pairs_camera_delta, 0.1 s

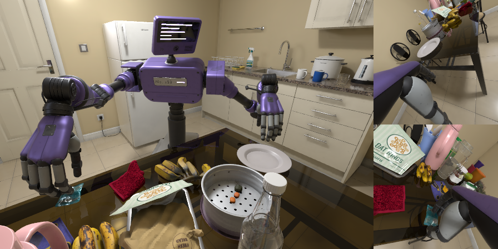R -426 206 671, -2 87 49, 6 49 -87, 56, tips 26 41 217, 37 123 219, 7 123 219, -22 124 213, -48 127 191. L 496 37 1198, 1 90 43, 16 -42 89, 168, tips 26 18 216, 37 -182 218, 7 -183 219, -22 -184 213, -49 -181 180. Camera 1272, 0 -91 -42

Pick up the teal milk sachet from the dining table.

R: position x=+3 y=+12 z=+8 rotation rx=+0.5 ry=+0.1 rz=-0.5 grip=+1 thumb thumb_x=+0 thumb_y=+0 thumb_z=+0 index index_x=+0 index_y=+0 index_z=+0 ring ring_x=+0 ring_y=+1 ring_z=+0 little little_x=+0 little_y=+0 little_z=+0 | L: position x=+0 y=+0 z=+0
